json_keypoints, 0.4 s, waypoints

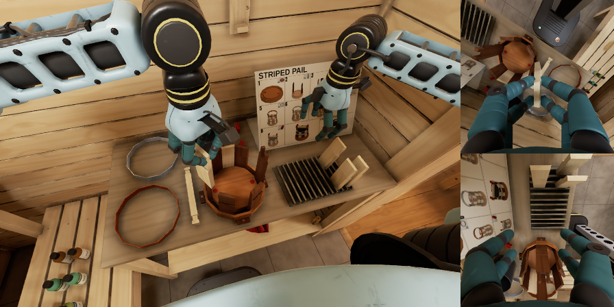R 425 -351 1071, 0 0 -100, -100 0 0, 70, tips 18 -43 131, 19 43 131, -19 43 131, -19 -43 131. L 356 -24 1150, 1 0 -100, -49 87 0, 5, tips 19 11 130, 19 -10 130, -19 -10 130, -19 10 130. Base. Head -15 54. Camera 123 -20 1461, 56 -15 -81, -26 -96 0
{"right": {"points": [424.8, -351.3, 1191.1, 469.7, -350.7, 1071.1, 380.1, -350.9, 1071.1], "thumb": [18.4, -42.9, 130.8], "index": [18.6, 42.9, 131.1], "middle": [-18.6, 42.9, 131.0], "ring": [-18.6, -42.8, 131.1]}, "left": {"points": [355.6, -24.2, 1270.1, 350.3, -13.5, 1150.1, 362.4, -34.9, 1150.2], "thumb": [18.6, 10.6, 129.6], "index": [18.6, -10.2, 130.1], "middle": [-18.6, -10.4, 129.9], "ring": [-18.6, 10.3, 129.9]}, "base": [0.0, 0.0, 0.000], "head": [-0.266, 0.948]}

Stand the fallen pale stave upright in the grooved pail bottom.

{"right": {"points": [425.2, -351.7, 1190.7, 470.3, -351.2, 1070.8, 380.2, -351.3, 1070.7], "thumb": [18.4, -43.3, 130.8], "index": [18.6, 43.2, 131.1], "middle": [-18.6, 43.2, 131.0], "ring": [-18.6, -43.7, 131.1]}, "left": {"points": [364.3, -41.1, 1140.6, 357.2, -29.0, 1021.1, 367.0, -46.4, 1020.4], "thumb": [18.6, -1.4, 123.9], "index": [18.6, 10.3, 118.4], "middle": [-18.6, 10.2, 118.3], "ring": [-18.6, -9.2, 119.4]}, "base": [-0.1, -0.2, 0.000]}
